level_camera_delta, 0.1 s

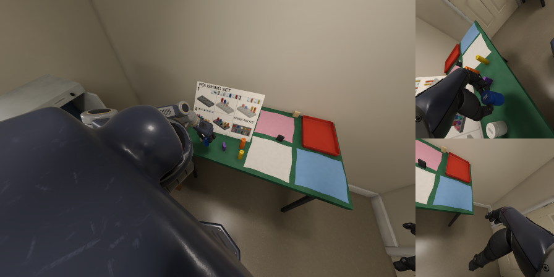R 485 427 0, 0 100 0, 79 0 62, 96, tips 15 -12 123, 21 106 124, 4 106 125, -13 107 122, -28 104 102. L -8 627 484, 7 98 20, -94 0 33, 26, tips 14 -24 124, 24 -66 125, 6 -64 125, -10 -42 57, -22 -41 51. Base. Head 52 52. Camera 736, 0 79 61, 100 0 0

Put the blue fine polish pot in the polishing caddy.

R500500500 L502463503500501500485t501488497i499506499m500505498r500500500l500500500 B500500500
